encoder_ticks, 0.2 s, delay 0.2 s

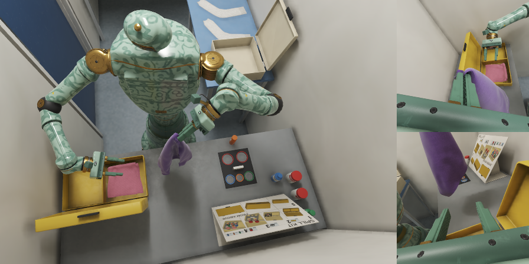R joints 54 54 -55 94 151 -72 -55, 473 -154 265, 0 93 -38, 100 1 1, 50. L joints 94 55 -46 125 117 -79 1, 426 116 552, 51 -72 -48, -79 -16 -60, 2. Torso joints 384. Base. Camera 704 123 1304, -37 6 -93, 0 100 7
2666,2660,1425,3119,3763,1229,1424,50,3112,2676,1522,3475,3376,1154,2058,2,384,0,0,2048

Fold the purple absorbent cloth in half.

2666,2660,1425,3119,3763,1229,1424,50,3114,2626,1508,3463,3337,1165,2060,0,384,0,0,2048
